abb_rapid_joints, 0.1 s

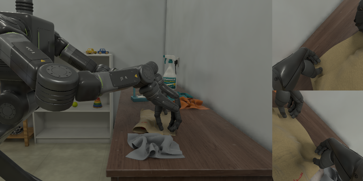R joints 60 38 -65 90 41 -63 41, 580 -178 820, -1 0 -100, 99 16 -1, 18, tips 15 30 124, 21 63 125, 4 63 125, -12 64 121, -27 66 109. L joints 56 6 -46 66 24 -68 26, 634 24 819, 0 0 -100, -97 25 0, 18, tips 15 -31 124, 21 -63 126, 4 -63 125, -13 -64 122, -28 -66 109. Torso joints 276. Base. Camera 429 -964 1108, 5 98 -18, 100 -4 1
T_ROB_R: MoveAbsJ [59.7,38.5,-65.3,90.2,41.0,-63.2,41.4], vmax, fine, tool0;
T_ROB_R: g_MoveTo 17.9;
T_ROB_R: Set_thumb [14.6,30.3,124.3];
T_ROB_R: Set_index [20.6,63.0,125.4];
T_ROB_R: Set_middle [4.2,63.5,125.3];
T_ROB_R: Set_ring [-12.4,63.6,121.5];
T_ROB_R: Set_little [-27.4,65.8,109.3];
T_ROB_L: MoveAbsJ [55.5,6.1,-46.1,66.1,23.6,-68.3,25.6], vmax, fine, tool0;
T_ROB_L: g_MoveTo 17.8;
T_ROB_L: Set_thumb [15.2,-30.5,124.5];
T_ROB_L: Set_index [20.7,-63.2,125.9];
T_ROB_L: Set_middle [3.9,-63.4,125.4];
T_ROB_L: Set_ring [-12.7,-64.3,121.7];
T_ROB_L: Set_little [-27.7,-66.0,109.3];
Set_torso [275.8];
Set_base [0.0,0.0,0.0];

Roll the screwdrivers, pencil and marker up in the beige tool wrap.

T_ROB_R: MoveAbsJ [59.4,38.4,-65.4,90.0,40.8,-62.8,41.4], vmax, fine, tool0;
T_ROB_R: g_MoveTo 18.2;
T_ROB_R: Set_thumb [14.6,30.0,124.4];
T_ROB_R: Set_index [20.6,63.1,125.4];
T_ROB_R: Set_middle [4.2,63.7,125.4];
T_ROB_R: Set_ring [-12.4,63.5,121.5];
T_ROB_R: Set_little [-27.3,65.7,109.3];
T_ROB_L: MoveAbsJ [55.4,6.0,-46.1,65.8,23.5,-68.0,25.6], vmax, fine, tool0;
T_ROB_L: g_MoveTo 18.0;
T_ROB_L: Set_thumb [15.4,-30.3,124.9];
T_ROB_L: Set_index [20.7,-63.4,126.0];
T_ROB_L: Set_middle [3.9,-63.0,125.7];
T_ROB_L: Set_ring [-12.7,-64.2,121.8];
T_ROB_L: Set_little [-27.6,-65.9,109.3];
